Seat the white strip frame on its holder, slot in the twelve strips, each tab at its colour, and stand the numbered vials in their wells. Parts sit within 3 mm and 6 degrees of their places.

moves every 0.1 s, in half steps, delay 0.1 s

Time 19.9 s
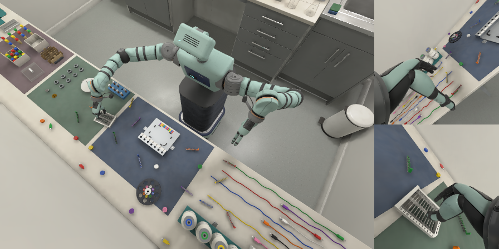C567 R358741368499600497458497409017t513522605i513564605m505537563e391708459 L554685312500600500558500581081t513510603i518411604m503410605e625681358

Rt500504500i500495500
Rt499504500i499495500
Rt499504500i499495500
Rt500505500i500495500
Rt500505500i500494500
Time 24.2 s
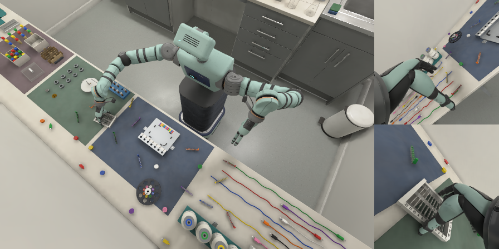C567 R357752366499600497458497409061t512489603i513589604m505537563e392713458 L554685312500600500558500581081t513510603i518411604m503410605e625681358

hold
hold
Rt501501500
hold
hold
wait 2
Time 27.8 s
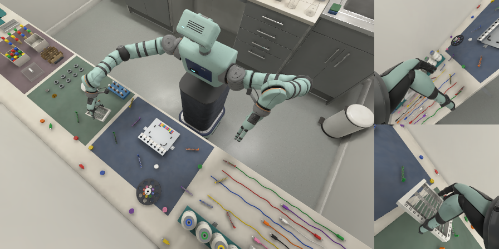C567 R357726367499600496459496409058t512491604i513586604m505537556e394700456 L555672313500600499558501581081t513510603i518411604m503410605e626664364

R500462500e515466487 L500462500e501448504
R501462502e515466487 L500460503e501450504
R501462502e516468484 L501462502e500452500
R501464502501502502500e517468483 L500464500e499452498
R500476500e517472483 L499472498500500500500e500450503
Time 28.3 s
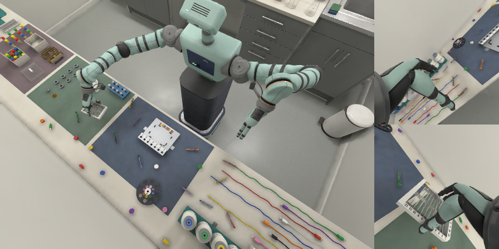C567 R357716366499600497459497409058t512492604i513586604m505537556e398690453 L555662313500600499558501581081t513510603i518411604m503410605e627650366

Re516486484 L497486497e498460504
R500498500500500500500 L499496498500500500500e498484501
Le496500498
hold
R501492502
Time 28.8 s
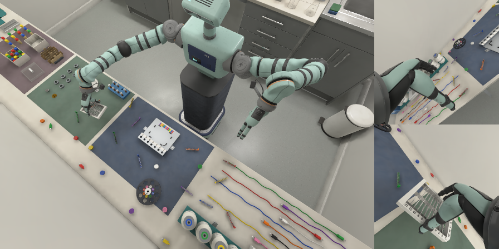C567 R357715366498600498458497409058t512492604i513586604m505537556e401687451 L554660312500600500558500581081t513510603i518411604m503410605e627642367

hold
B500498504
B500493513
B501486526
B502480539
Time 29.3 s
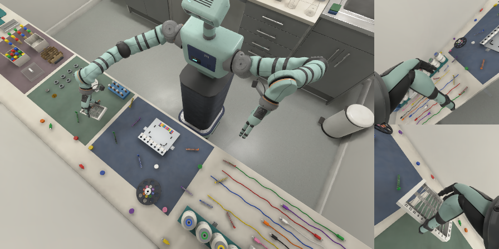C567 R358715362498600498461497408058t512492604i513586604m505537556e400687450 L557660314500600500556500583081t513510603i518411604m503410605e627642370

B503474550
B504469559
B505465566
B505463570
B505462573
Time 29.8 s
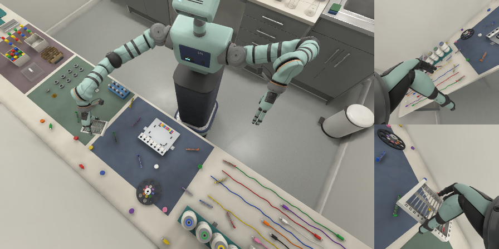C567 R366715334499600497482497402058t512492604i513586604m505537556e389687430 L570659330500600500537500593081t513510603i518411604m503410605e628642398

B505462573
B505463570
B505466565
B504470558
B503475548
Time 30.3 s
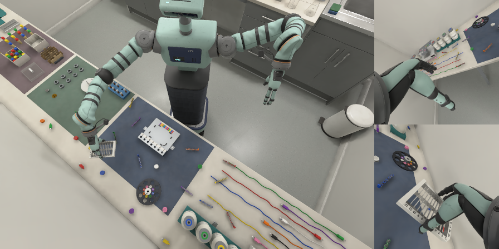C567 R384715302500600497508497400058t512492604i513586604m505537556e381686401 L582659353500600500511500599081t513510603i518411604m503410605e620642434

R504494502500500500500 B502481537
R504494505 B501487525
B501494512
hold
hold
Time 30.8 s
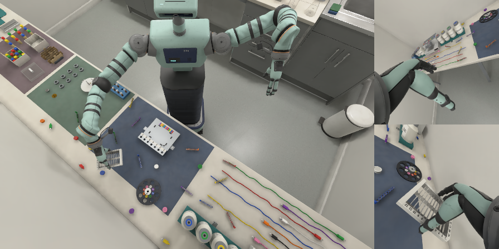C567 R393715292500600497519497402058t512492604i513586604m505537556e380686387 L585659362500600500500500600081t513510603i518411604m503410605e612642450

hold
hold
hold
hold
hold
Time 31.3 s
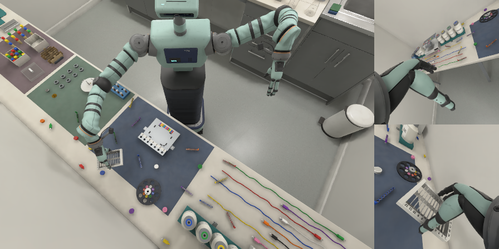C567 R393715292500600497518497402058t512492604i513586604m505537556e380687387 L585659362500600500501500600081t513510603i518411604m503410605e613642450

R501496502
hold
hold
R504496507500496500500
R509496511500490500500
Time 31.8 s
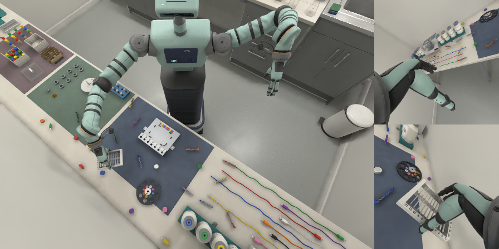C567 R394715292500600497519497402058t512492604i513586604m505537556e380686387 L585659362500600500501500600081t513510603i518411604m503410605e613642450

R517496517500482500500
R527496527500472500500
R534498532497466500500
R535498530497464500500
R537496532500464500500
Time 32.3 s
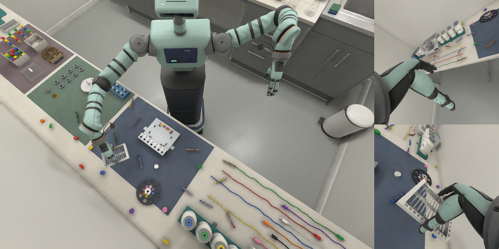C567 R401715297500600496542496409058t512492604i513586604m505537556e377689389 L585659362500600500501500600081t513510603i518411604m503410605e613642450

R537496532502462499500
R537496532499462498500
R538498531499464498500
R537498532500464500500
R537496532500462500500
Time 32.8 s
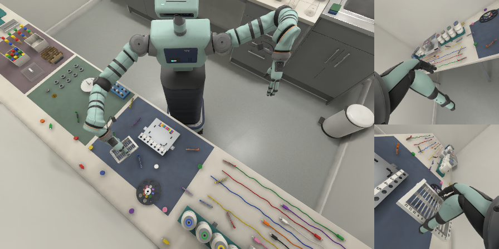C567 R411715305502600496571496429058t512492604i513586604m505537556e377691391 L585659362500600500501500600081t513510603i518411604m503410605e613642450

R537496532499462498500
R537496532500464497500
R537498532502464499500t501508502i500491502
R537498532500464500500
R535496530500464500500
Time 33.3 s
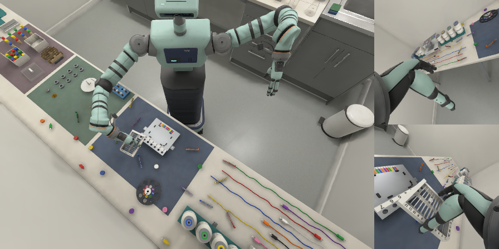C567 R422715314504600496591495459058t512491604i513586604m505537556e378693390 L585659362500600500501500600081t513510603i518411604m503410605e613642450

R535496530499464498500
R537496532500464497500
R537498532502462499500
R535498530500462500500
R535498530499464498500
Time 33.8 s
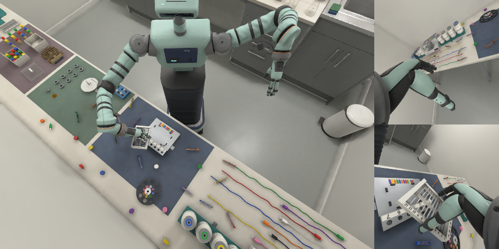C567 R432715322506600497600494494058t513491604i512586604m505537556e382694387 L585659362500600500500500600081t513510603i518411604m503410605e613642450

R537498532499464498500
R537500532502464499500
R535506530502464499500
R534514529500464500500
R529520525499464498500
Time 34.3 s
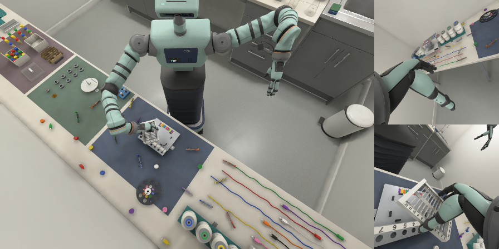C567 R443717330507600499596494528058t513491604i512586604m505537556e387695383 L586659362500600500500500600081t513510603i518411604m503410605e613642450

R525526524500462497500
R521532522502464499500
R517538517500464500500t499508502
R513540513500464500500
R508542509500464500500
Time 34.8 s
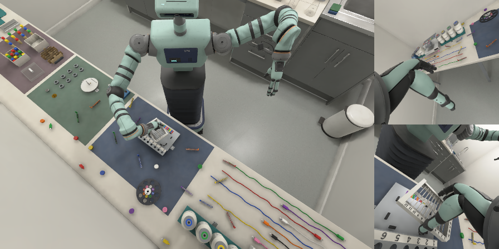C567 R449726335508600502580493560058t513491604i512586604m505537556e394698380 L586659362500600500500500600081t513510603i518411604m503410605e613642450

R505544506500464497500
R503544503500464497500
R500546503500474500500
R498548504498488501500
R498534504
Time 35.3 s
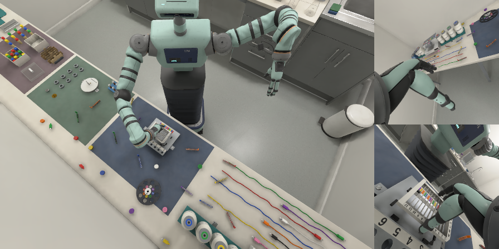C567 R450740336508600505558491581058t512491604i512586604m505537556e403701378 L586659362500600500500500600081t513510603i518411604m503410605e613642450

R500512503
R497500503
hold
R498498501
hold
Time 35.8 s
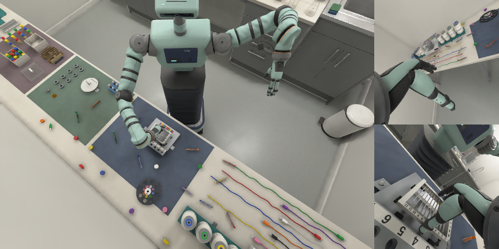C567 R450743336508600504558492581058t512491604i512586604m505537556e404703378 L586659362500600500500500600081t513510603i518411604m503410605e613642450

hold
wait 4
R498508501
R500516500501500502500
R500514500
R498508501
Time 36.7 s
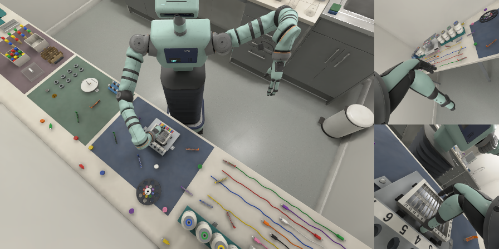C567 R451745336508600505558492581058t512491604i512586604m505537556e406704378 L586659362500600500500500600081t513510603i518411604m503410605e613642450

R497502505
hold
R497500503503502503500
R498502501504502507500
R499502498502500506500
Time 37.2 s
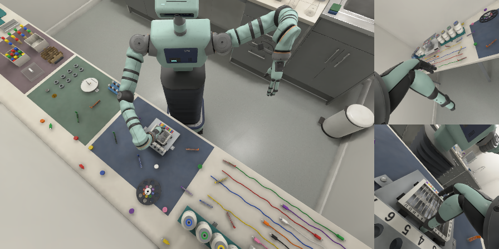C567 R450747336506600506559491580058t512491604i512586604m505537556e406705378 L586659362500600500501500600081t513510603i518411604m503410605e613642450

hold
R498498501498500501500
R497500503495500504500
R498502504491500505500
R501502504493500504500
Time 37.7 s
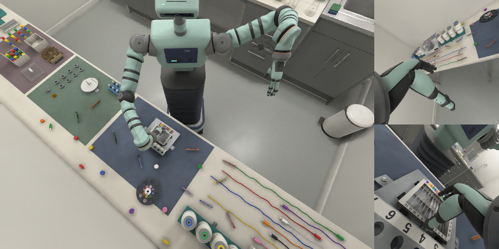C567 R450748335502600506559494580058t512492604i512587604m505537556e407704378 L586659362500600500501500600081t513510603i518411604m503410605e613642450

R500498503497500503500
hold
hold
Rt501506502i500493502
R498496504t500502501i500498501
Rt500499500i500501500
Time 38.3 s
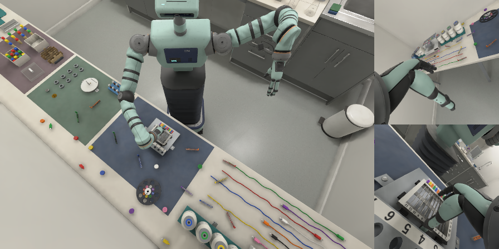C567 R450749336500600502559498581058t512491604i512587604m505537556e407705378 L586659362500600500501500600081t513510603i518411604m503410605e613642450

Rt500499500i500501500
R500496503t500498500i500501500
Ri500502499
hold
Li499500500m500506500
Li498500500m500528495
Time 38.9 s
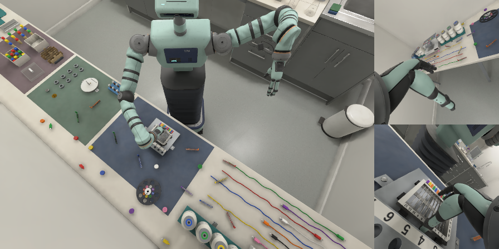C567 R451749336500600502559498581060t512491603i512590603m505537556e406705378 L586659362500600500501500600081t513510603i518411604m503411605e613642450

Rt499498499 Li496500500m501547477
Li496500500m502543464
Lm503524467
Rt499497499 Lm502508481
hold
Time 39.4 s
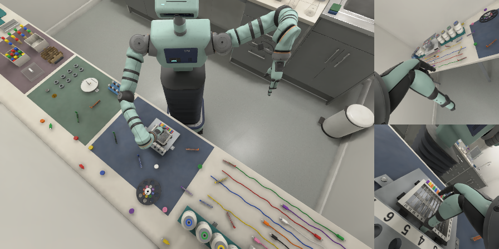C567 R451749336500600503559498581061t512490603i512590603m505537556e406705378 L586659362500600500501500600061t513510603i513412604m505462570e613642450

Lm500501495
Lm500500496
Rt499497498
hold
hold
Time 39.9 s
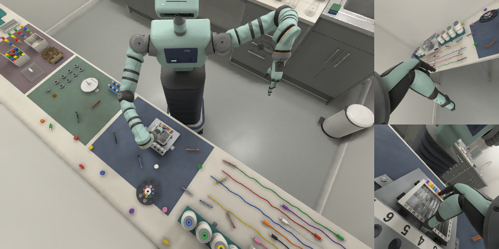C567 R451749336500600502559498581061t512490603i512590603m505537556e406705378 L586659362500600500501500600060t513511603i513412604m505464563e613642450

hold
Rt499496498
R497494503t499495497
R497484503497500500500
R498470501496502501500
R498456501496506501500
R497448503497514500500
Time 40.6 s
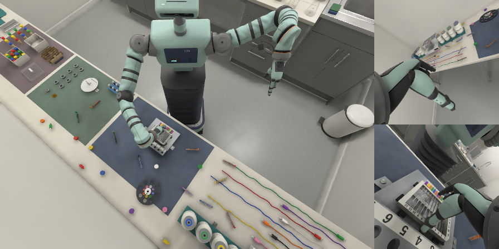C567 R451746336500600501560499580060t512491603i512590603m505537556e405704378 L586659362500600500501500600060t513511603i513412604m505464562e613642450

R495446504500522500500t501500501m500500502e477488503
R495452504500526500500t501502502m500500504
R497464503500520500500t501502502i500499500m500500505
R497478503500512500500t501502502i501499501m500500504
R500490503500506500500
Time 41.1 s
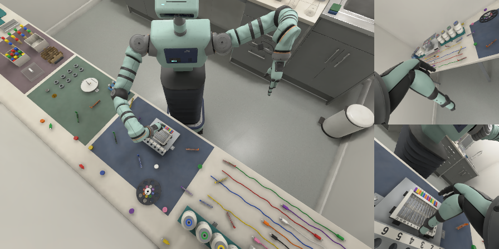C567 R450733336500600500573500568063t512488602i512590603m505537560e399700379 L586659362500600500501500600060t513511603i513412604m505464562e613642450

hold
Ri500499500m500500501
hold
B500500499
B499501494
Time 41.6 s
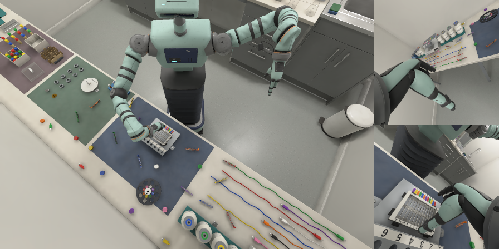C567 R450732336500600500575500566060t513490603i513589604m505537562e398700379 L586659362500600500501500600060t513511603i513412604m505464562e613642450

B499502487
B498502478
B497503470
B496504462
B496505455
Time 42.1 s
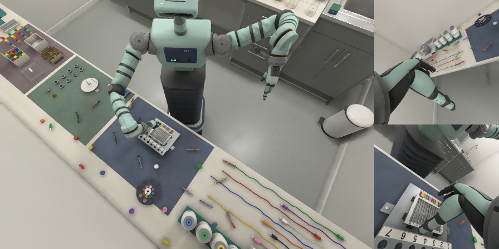C567 R442732340500600500580500560061t513490603i513589604m505537562e394700386 L579659356500600500508500600060t513511603i513412604m505464562e613642442

B495506448
B495507441
B494508436
B494508432
B494509427
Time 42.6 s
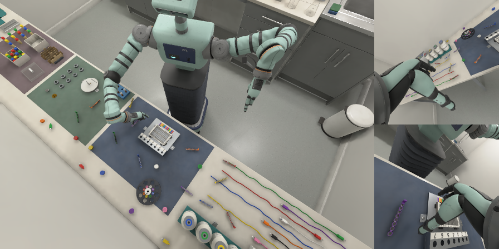C567 R420732356500600500591500541061t513490603i513589604m505537562e384700410 L557659340500600500530500595060t513511603i513412604m505464562e610642419

B493509424
B493509422
B493509420
B493510419
B493510420
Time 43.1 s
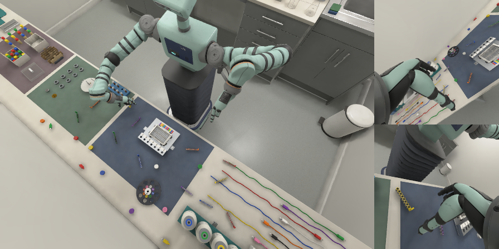C567 R397732384500600500599500512061t513490603i513589604m505537562e378700445 L523659328500600500557500582060t513511603i513412604m505464562e597642388

B493509422
B493509424
B493509427
B494508431
B494507435
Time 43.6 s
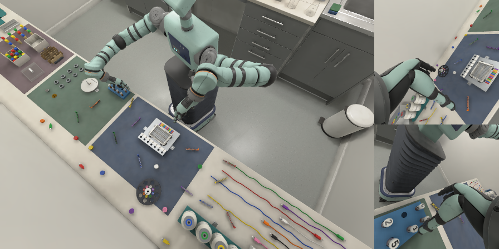C567 R384732417500600500598500482061t513490603i513589604m505537562e384700481 L488659327500600500579500562060t513511603i513412604m505464562e576642362

B495507441
B495506447
B496505453
B496504461
B497504469
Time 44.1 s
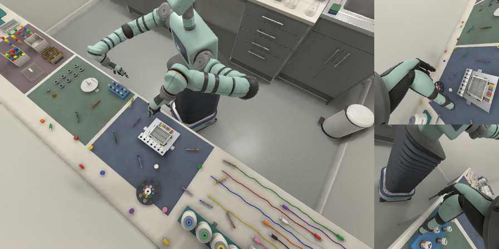C567 R380732442500600500593500462061t513490603i513589604m505537562e395700506 L463659332500600500590500544060t513511603i513412604m505464562e555642347

B498503477
B499502485
B499501493
hold
hold
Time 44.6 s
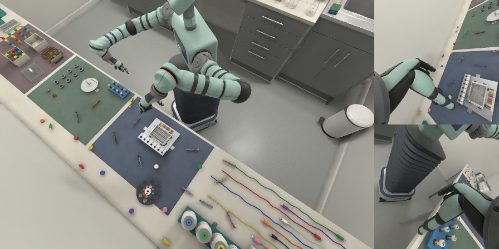C567 R380732449500600500590500456061t513490603i513589604m505537562e400700514 L456660334500600500593500538060t513511603i513412604m505464562e547642343

hold
hold
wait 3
R503488503500506500500 L506498492500494500500t500495501i500506501
R503476503500512500500 L512496477500488500500t500489501i500511501
R501460504500522500500 L520496458500480500500t500488501i500512500
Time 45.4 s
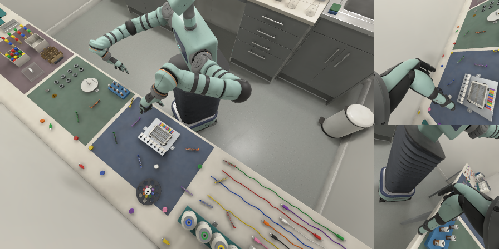C567 R380731449500600500589500455061t513490603i513589604m505537562e400700515 L457660333500600500592500540058t513509604i513414605m505464562e548641343

R501446507500530500500 L527496441500470500500t500487500i500508499
R500438513500534500500 L531496430498466501500t500488500i500508499
R501438517499536498500 L533498426497464500500t500488500i500511500
R502440524497538500500 L531498428499464498500t500488500i500513500
R501444533500538500500 L530498426499464498500t500490500i500512500
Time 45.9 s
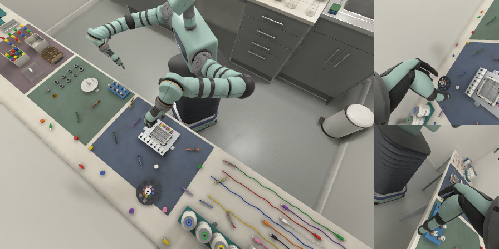C567 R380718451500600501573500432061t513490603i513589603m505537562e399694523 L463659316500600500578500563030t513490605i513431605m505464562e550639347

R499454543500536500500 L531496425497464500500t500492500i500511500
R500464550499536498500 L533496426498464501500t500491500i500505500e486508486
R502474558499536498500 L531498428498462501500t500497500i500504500
R500486562500536500500 L530498426497462500500t500496500
R499494565500536500500e532500567 L531496425499464498500t500497499i500505499
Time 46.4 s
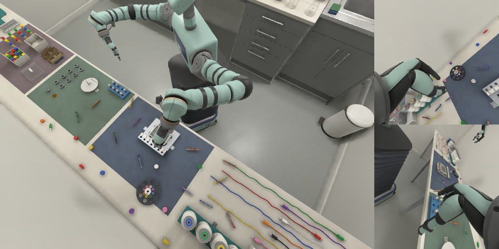C567 R380706463500600500544500410061t513490603i513589603m505537562e403689541 L471659295499600501552500586011t513478605i513445605m505464562e548639345

R499496565499536498500 L530496426499464498500t501489497i502512497m500500498
R500498562502536499500 L530502426499464498500t500498500i500502500m499500500
R500498562502536499500 L531510428497462500500t499501501i499496501
R501498564500536500500 L527532439497462500500t499504501m500500501
R501498564500536500500 L522552451499464498500
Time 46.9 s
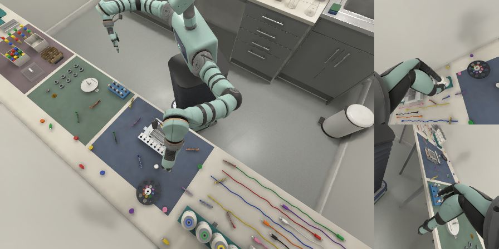C567 R380706481500600500510500400061t513490603i513589603m505537562e414687560 L479660274499600501519500598003t513473604i514450605m505464562e538649336

R499498565500536500500 L519564463499464498500
R499498565500536500500 L512572474499464498500
R499498565500536500500e557468547 L509576480497464500500
R501498564500536500500e558468542 L507578484497464500500
R501498564502536499500e555476538 L507578489500464500500
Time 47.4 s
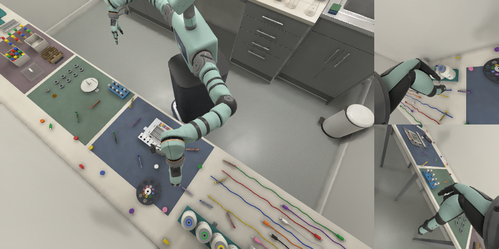C567 R380706498499600499474499403061t513490603i513589603m505537562e430678576 L483679264500600500484500599007t513475604i513447605m505463562e535655333

R501500564502536499500 L505578491500464500500
R501500561502536499500 L505576493499464498500
R502498558500534500500 L503578495500464500500
R501498546500524500500 L502578496500464500500
R501500530502516499500 L503578497500464500500
